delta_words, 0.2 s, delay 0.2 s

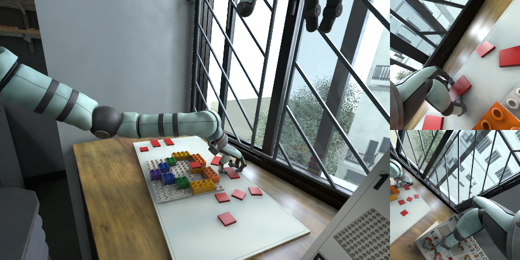R 83 -47 210, 0 100 0, 88 0 48, 81, tips 13 -10 103, 18 89 104, 3 90 105. L 138 349 574, 0 100 1, -96 0 -26, 16, tips 14 -19 90, 14 -59 91, 5 -37 55. Camera 356, 2 33 94, 100 -5 0

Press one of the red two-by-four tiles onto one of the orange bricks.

R right 0 tipaway 0t500500500 L left 11 up 37 near 5 ccw 1 close 15t500497499i501504499m500500498
